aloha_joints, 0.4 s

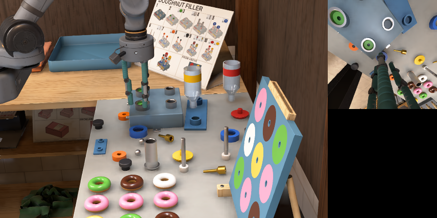R joints 29 -50 30 120 -8 35 -76, 497 39 110, 0 0 -100, 100 -4 0, 43. Torso joints 803. Camera 553 -1496 764, 1 91 -41, 100 -3 -4
[0.506, -0.870, 0.530, 2.091, -0.147, 0.606, -1.331, 0.34, 0.803]

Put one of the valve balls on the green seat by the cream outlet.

[0.555, -0.816, 0.524, 2.128, -0.151, 0.572, -1.124, 0.34, 0.803]
